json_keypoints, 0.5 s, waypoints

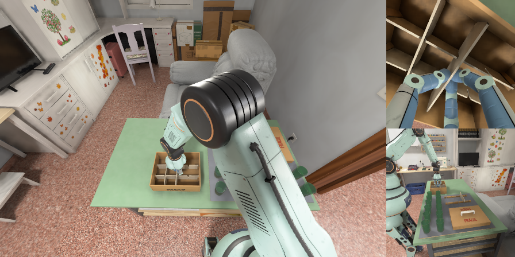R 350 312 863, 1 1 -100, 4 -100 -1, 0, tips 0 -9 146, 6 5 146, -6 5 146. Base. Camera 45 214 1567, 64 4 -77, 6 -100 0
{"arm": {"points": [349.5, 310.7, 982.6, 350.0, 322.3, 862.7, 350.8, 302.4, 862.4], "thumb": [0.0, -8.6, 146.3], "index": [5.5, 4.8, 146.1], "middle": [-5.8, 4.9, 146.1]}, "base": [0.0, 0.0, 0.000]}

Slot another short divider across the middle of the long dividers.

{"arm": {"points": [349.3, 310.4, 967.5, 349.8, 323.2, 847.7, 350.6, 301.2, 847.3], "thumb": [0.0, -11.0, 146.5], "index": [7.7, 5.5, 146.2], "middle": [-7.9, 6.1, 146.3]}, "base": [-0.1, -0.2, 0.000]}
